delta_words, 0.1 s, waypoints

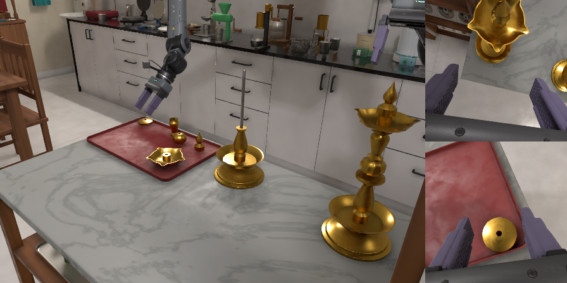R -249 458 1195, -54 71 -46, -64 0 76, 63. L 379 156 680, -24 91 -34, -81 1 59, 94. Base. Camera 524, 0 44 90, 100 -1 0

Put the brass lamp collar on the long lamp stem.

R right 1 down 41 near 1 tipaway 0 L right 0 B500500500
